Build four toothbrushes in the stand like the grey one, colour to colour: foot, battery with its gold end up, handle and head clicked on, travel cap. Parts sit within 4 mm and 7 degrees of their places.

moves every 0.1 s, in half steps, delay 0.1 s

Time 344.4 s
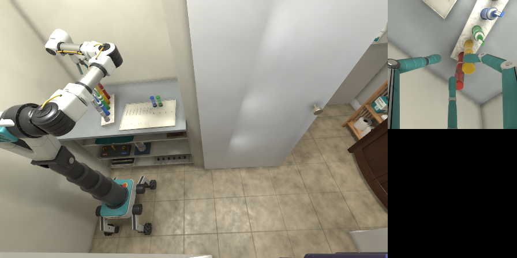C554 R313679502505599516401507485046t500470699i525515699m475515699e387614442

R635504484493506503500
R635514484493506503500
R633524485492506501500
R632530483492506501500e589516439
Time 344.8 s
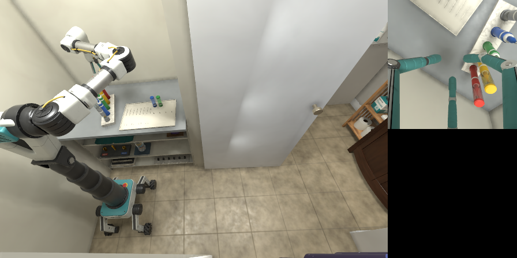C554 R333681500503599512401505488046t500470699i525515699m475515699e400616435

R631536484492508501500e581518440
R629540485493508503500e576518436
R627546485495508502500e569520439
R627552485494506501500
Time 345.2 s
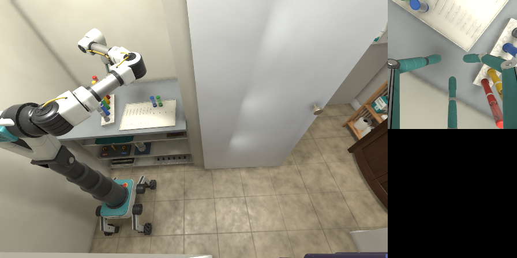C554 R357688497502600508400502492046t500470699i525515699m475515699e417620423

R625554486494506501500
R623556487494506501500
R621562486495506502500
R619564487495506502500
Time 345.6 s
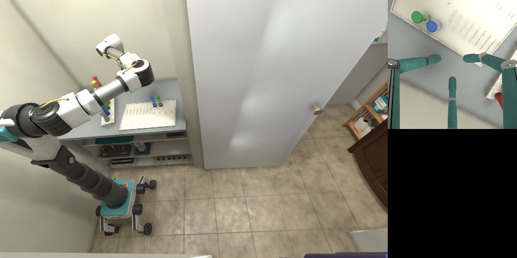C554 R376696495501600504400501495046t500470699i525515699m475515699e424623416

R616570486495506502500
R612574486e526520465
R605580486496504500500
R595584487
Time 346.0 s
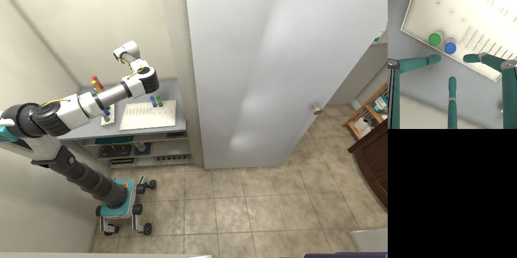C554 R397710493499600501400499498046t500470699i525515699m475515699e431627406

R570576491
R545564493
R520538496
hold
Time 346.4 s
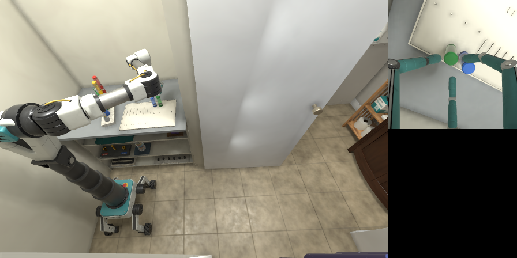C554 R407722491500600500400500499046t500470699i525515699m475515699e432631404

hold
hold
hold
R496512500
R496526500500502500500
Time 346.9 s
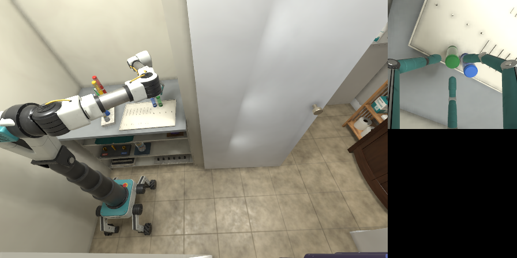C554 R407723491500600500400500499046t500470699i525515699m475515699e432631404

R496538500
R497542499
R497536499
R497530497
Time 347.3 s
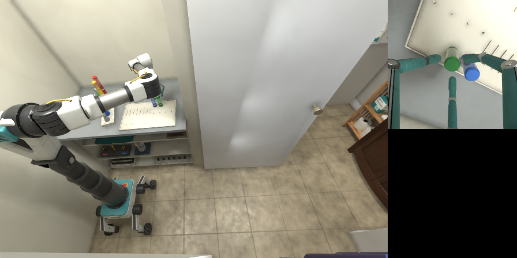C554 R407728492500600500400500500046t500470699i525515699m475515699e431633405

R497516499
hold
hold
R498498496
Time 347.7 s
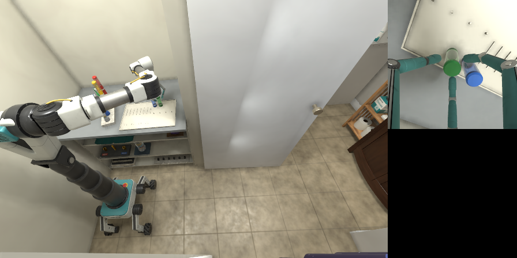C554 R407732492500600500400500500046t500470699i525515699m475515699e430635406

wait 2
Rt500505500i495497500m504497500
Rt500511500i491494500m509495500
Rt500512500i491494500m510494500
Rt500503499i496497499m504498499
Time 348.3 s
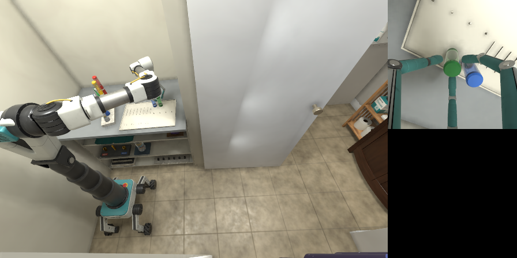C554 R407733492500600500400500500031t500478699i519511699m481511699e430635405

Rt500506498i490495497m509495497
Rt500512496i484491494m515491494
Rt500513496i483491494m516490494
hold
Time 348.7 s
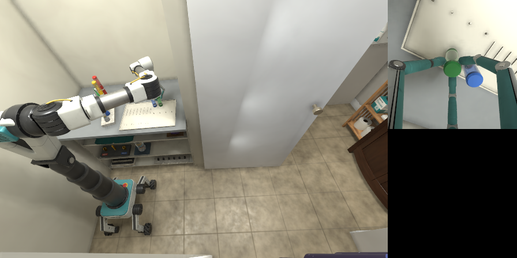C554 R407733492500600500400500500027t500480699i517510699m482510699e430635405

Ri485491494
hold
hold
R495464498
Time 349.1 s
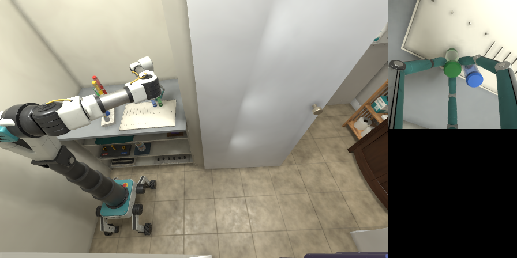C554 R407733492500600500400500500026t500481699i516510699m483510699e430635405

R492430497502498499500e508474494
R482390499502496499500e511458491
R472370495500494500500
R459358496500492500500
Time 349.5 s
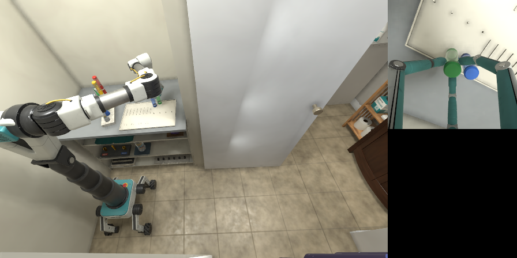C554 R406724492500600501400500499026t500481699i516510699m483510699e431632404

R447358495498490501500
R435362496498488501500
R423368495498488501500e486460524
R411374496498488501500e480460529
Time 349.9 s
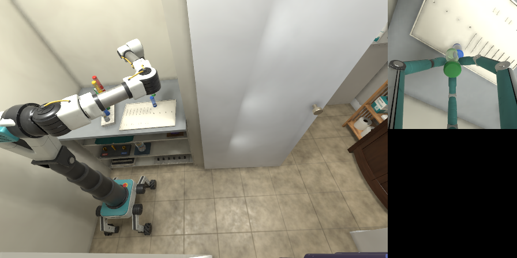C554 R397699492499600501400500493026t500481699i516510699m483510699e431623406

R401384494498488501500e475456533
R389392492500486500500
R383404493500486500500
R374414492500486500500
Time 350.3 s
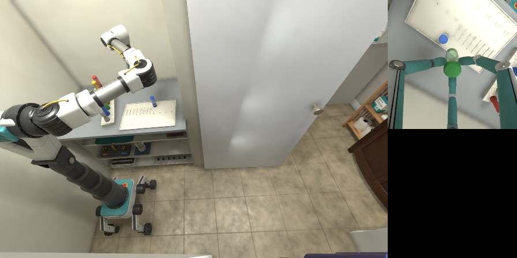C554 R384682491499600500401499487026t500481699i516510699m483510699e428618410

R370424492498486501500
R363436491499486503500
R359444492499486503500e436470559
R354456492501486502500e430470559
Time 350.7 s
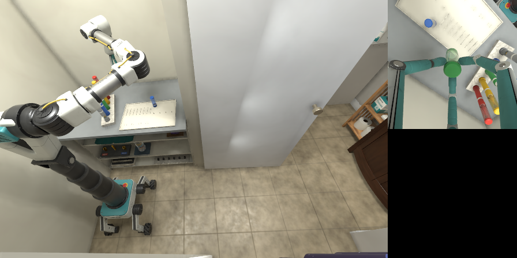C554 R360668490499600500402499478026t500481699i516510699m483510699e417611422

R353466493500488500500
R349478490500488500500
R349486490499488503500
R349498490501488502500e411492555
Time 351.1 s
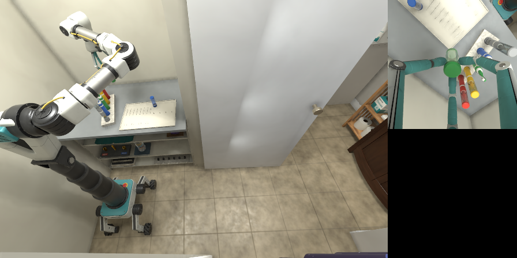C554 R336663489499600500404499471026t500481699i516510699m483510699e403607432

R352508491501490502500e405496553
R356524491e405504548
R365538492501496502500e411512541
R396548493
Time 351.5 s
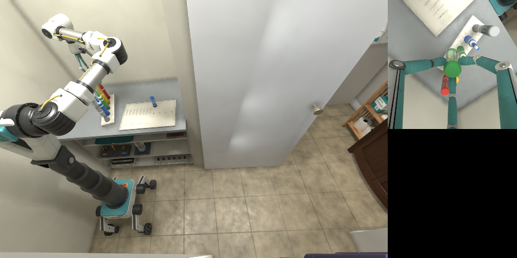C554 R312665488498600499406498466026t500481699i516510699m483510699e387607441

R432548495
R467532495
R487516495
hold
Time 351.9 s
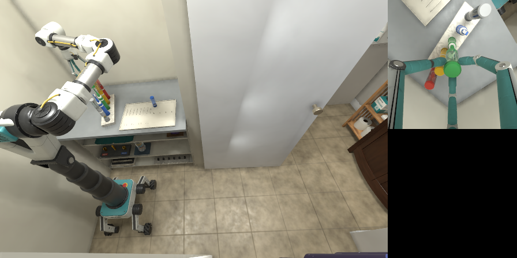C554 R300672488498600499406498465026t500481699i516510699m483510699e381610443

hold
hold
R500510500t500511497m516489494
R501522502499500498500
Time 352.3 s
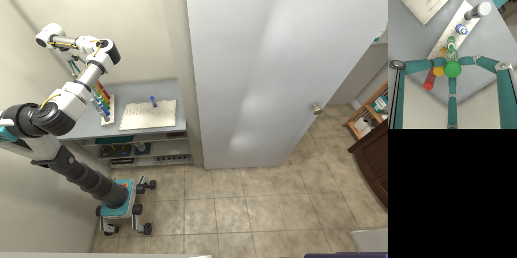C554 R300673488497600500406497465026t500481699i516510699m483510699e382610443

R501540502
R498550501
R495564498
R494572496
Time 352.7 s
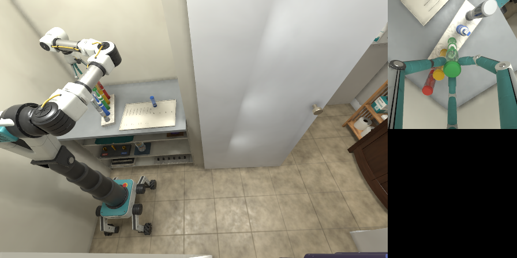C554 R300681488498600499406498465026t500481699i516509699m482510699e381615444

R494570496
R495560498
R495542498e503518501
R497530497
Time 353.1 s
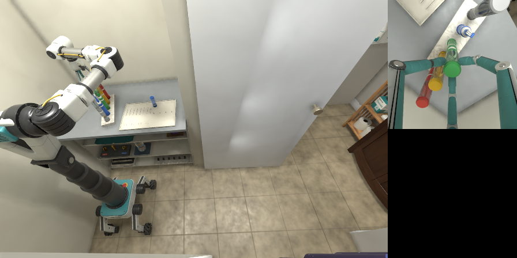C554 R300692488498600499406498465026t500481699i516509699m482510699e381620444

R498524496
R498522496
R498516496
R499508498
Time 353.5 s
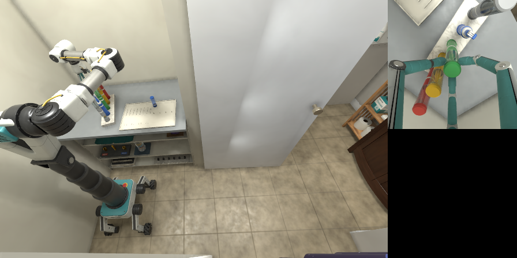C554 R300696488498600499406498465026t500481699i516509699m482510699e381622444

hold
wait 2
R497498497
hold
Rt500509497i488492495m514491495
